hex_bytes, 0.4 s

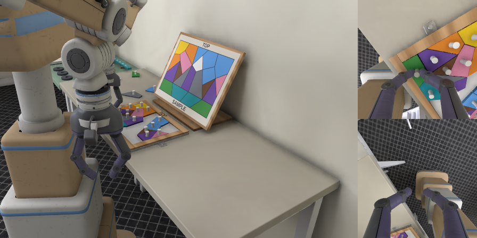R -142 373 496, 0 100 0, -100 0 -8, 23, tips 0 -20 146, 0 20 146. L -248 495 1041, 0 100 0, 99 0 10, 6, tips 0 11 146, 0 -12 147. Base. Camera 528, 1 45 89, 100 -2 0

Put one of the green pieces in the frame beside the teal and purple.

800800800800800800D0C80080080080080080080380B815800800800FFF800800800800800800800800800
